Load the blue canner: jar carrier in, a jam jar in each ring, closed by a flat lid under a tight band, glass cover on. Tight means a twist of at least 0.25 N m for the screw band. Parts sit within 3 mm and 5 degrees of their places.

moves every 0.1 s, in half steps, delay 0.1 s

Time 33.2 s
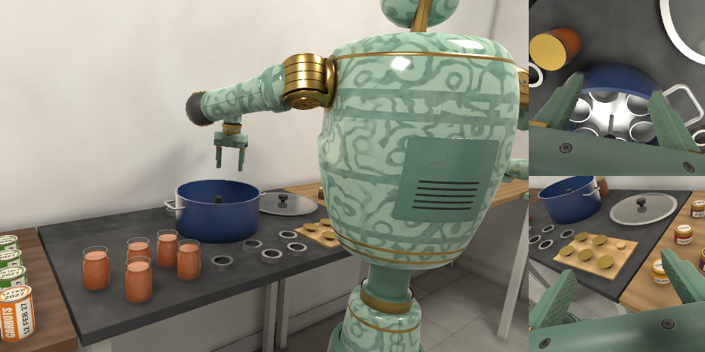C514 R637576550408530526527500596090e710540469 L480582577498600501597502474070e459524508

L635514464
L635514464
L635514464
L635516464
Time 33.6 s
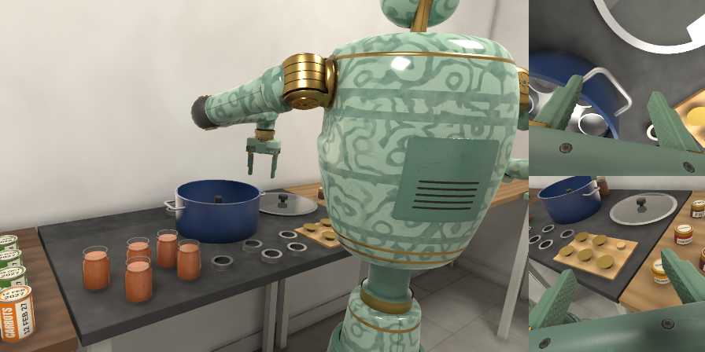C514 R637576550408530526527500596090e710540469 L509585569498600501597502474070e464527513

L635516466499500497500
L635514464
L633512463
L631514465
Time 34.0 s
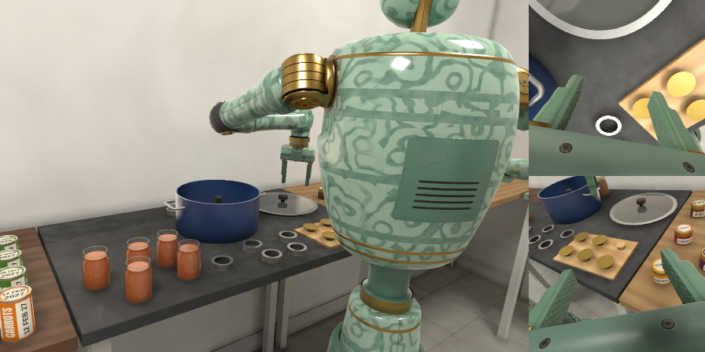C514 R637576550408530526527500596090e710540469 L538589562499600500597501474070e477531523

L629516464
L629518464e593526536
L630524466e601532528
L626536467
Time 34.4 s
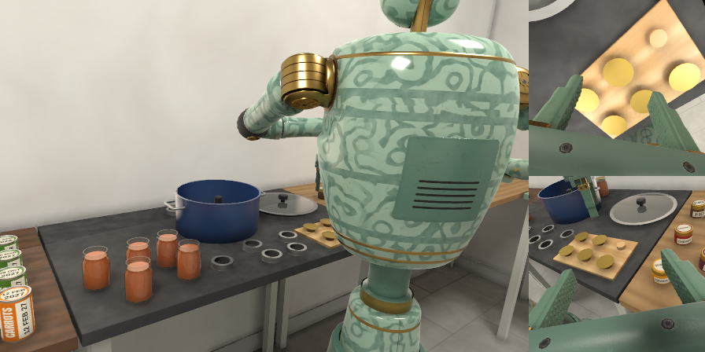C514 R637576550408530526527500596090e710540469 L566593554499600500597501474070e498536532

L612552470
L592562475
L559564483502500496500
L527556492
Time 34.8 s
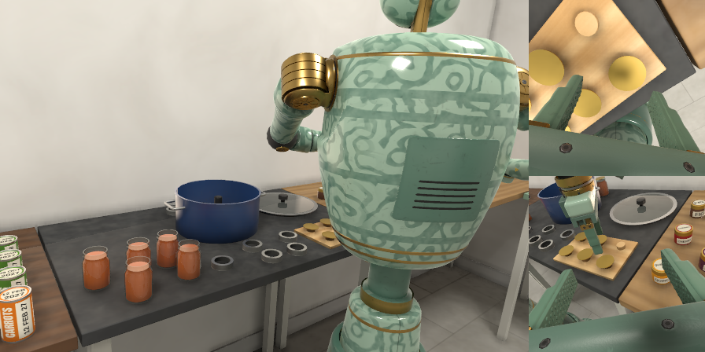C514 R638576550408530526527500596090e710540469 L586606548499600500597501474070e517544531

L505542498
L497526501
L497512501
hold
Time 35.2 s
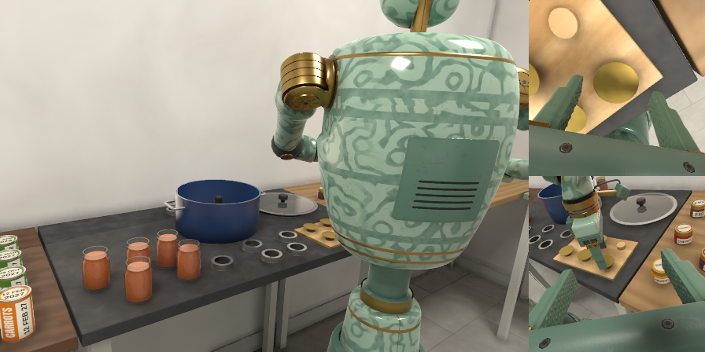C514 R637576550408530526527500596090e710540469 L587612548500600500597500474070e518548529

hold
hold
hold
L500516500
L497532501
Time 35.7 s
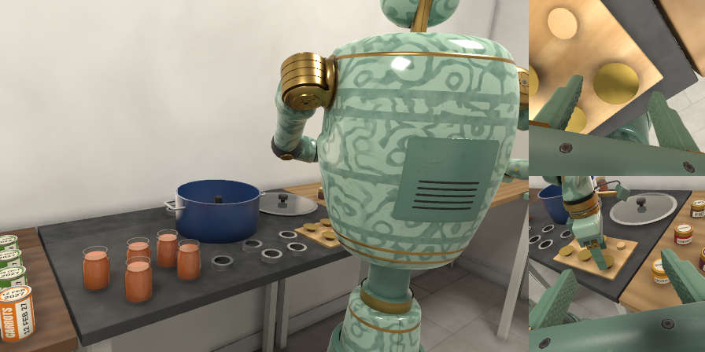C514 R637576550408530526527500596090e710540469 L587613548500600500597500474070e518549529

L497530501
L500516500
L500506500
hold
